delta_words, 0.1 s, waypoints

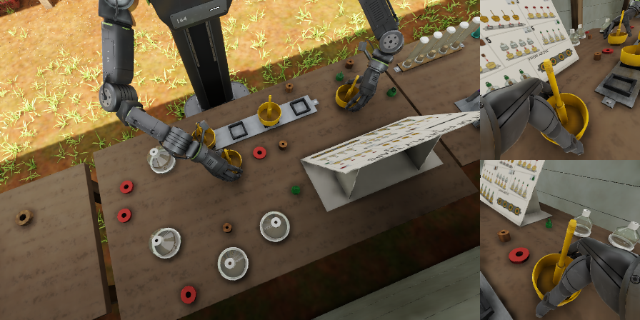R -95 798 317, 40 86 31, 62 0 -78, 81, tips 13 -18 100, 18 84 106, 3 89 105, -10 89 102, -24 87 86. L 324 798 559, -49 87 3, 7 0 100, 81, tips 13 15 101, 18 -84 106, 3 -88 105, -11 -89 102, -24 -83 88. Base. Camera 841, -8 92 38, 100 8 0

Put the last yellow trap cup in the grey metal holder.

R right 1 down 3 near 1 tipaway 0 close 3t499501499i500503499m500493500r500493500l500498501 L down 2 near 1 tipaway 0t500502499i500497499m500507500r500508500l500504502 B500500500
